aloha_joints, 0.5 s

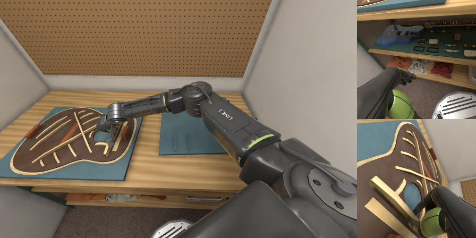R joints 83 9 -103 70 57 -40 12, 615 45 922, 34 -20 -92, 50 86 0, 1, tips 15 36 124, 16 58 126, 7 45 64, -10 42 58, -22 41 52. L joints -60 8 14 134 38 -46 1, 146 221 773, -8 -38 -92, -98 -13 14, 96, tips 15 12 123, 21 -106 124, 4 -106 125, -13 -107 122, -28 -104 102. Torso joints 468. Base. Head -29 46. Camera 91 -38 1440, 61 -33 -72, -48 -88 0
[-1.042, 0.134, 0.242, 2.339, 0.660, -0.808, 0.012, 1.00, 0.015, 0.012, 0.123, 0.021, -0.106, 0.124, 0.004, -0.106, 0.125, -0.013, -0.107, 0.122, -0.028, -0.104, 0.102, 1.455, 0.163, -1.803, 1.216, 0.999, -0.691, 0.207, 0.01, 0.015, 0.036, 0.124, 0.016, 0.058, 0.126, 0.007, 0.045, 0.064, -0.010, 0.042, 0.058, -0.022, 0.041, 0.052, 0.468, 0.000, 0.000, 0.000, -0.500, 0.798]

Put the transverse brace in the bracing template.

[-1.042, 0.134, 0.242, 2.339, 0.660, -0.808, 0.012, 1.00, 0.015, 0.012, 0.123, 0.021, -0.106, 0.124, 0.004, -0.106, 0.125, -0.013, -0.107, 0.122, -0.028, -0.104, 0.102, 1.433, 0.159, -1.811, 1.216, 0.901, -0.690, 0.274, 0.00, 0.016, 0.043, 0.122, 0.017, 0.050, 0.123, 0.007, 0.045, 0.064, -0.010, 0.041, 0.058, -0.021, 0.041, 0.052, 0.468, 0.000, 0.000, 0.000, -0.498, 0.797]
